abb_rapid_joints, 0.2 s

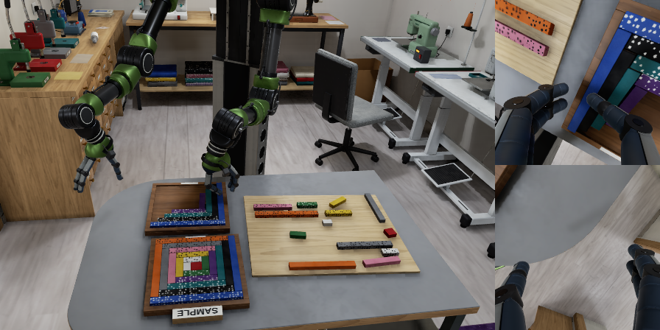R joints -9 45 40 14 -110 22, 685 -99 97, 20 2 -98, 96 -22 19, 126, tips 0 -75 146, 12 74 147, -12 74 147. L joints 6 5 100 17 -87 136, 497 258 80, -20 18 -96, 73 -62 -27, 24, tips 0 21 146, 12 -20 147, -12 -20 147. Torso joints 732. Base. Camera 1437 773 828, -77 -36 -52, -45 89 4
T_ROB_R: MoveAbsJ [-9.2,45.4,39.6,14.3,-110.3,22.4], vmax, fine, tool0;
T_ROB_R: g_MoveTo 126.1;
T_ROB_R: Set_thumb [0.0,-74.9,145.6];
T_ROB_R: Set_index [11.5,73.6,146.7];
T_ROB_R: Set_middle [-11.5,73.6,146.7];
T_ROB_L: MoveAbsJ [5.7,4.8,100.2,17.0,-87.5,135.5], vmax, fine, tool0;
T_ROB_L: g_MoveTo 24.1;
T_ROB_L: Set_thumb [0.0,21.0,145.6];
T_ROB_L: Set_index [11.5,-20.2,146.5];
T_ROB_L: Set_middle [-11.5,-20.3,146.7];
Set_torso [732.5];
Set_base [0.0,0.0,0.0];

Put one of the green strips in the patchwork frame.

T_ROB_R: MoveAbsJ [-9.2,45.5,39.5,14.2,-110.2,22.3], vmax, fine, tool0;
T_ROB_L: MoveAbsJ [19.5,-1.6,107.9,17.6,-83.2,142.4], vmax, fine, tool0;
T_ROB_L: g_MoveTo 24.3;
T_ROB_L: Set_thumb [0.0,20.4,145.4];
T_ROB_L: Set_index [11.5,-20.3,146.5];
T_ROB_L: Set_middle [-11.5,-20.4,146.6];
Set_base [0.1,0.0,0.0];
